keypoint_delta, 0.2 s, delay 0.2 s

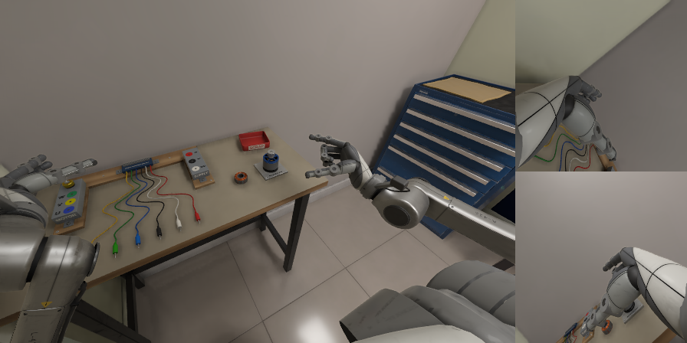R 143 320 432, -97 3 22, 21 -27 94, 71, tips 9 -9 133, 17 110 134, 7 47 80, -11 43 72. L -409 271 340, 15 9 98, 98 -15 -14, 104, tips 9 10 133, 25 -112 135, 7 -113 135, -11 -113 131. Base. Head -27 41. Camera 510, 0 66 75, 100 0 0

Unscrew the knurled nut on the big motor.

R480484507509521549512551501t503517500i499480496m500500500r500500500 L500500500500500500500500500 B500500500
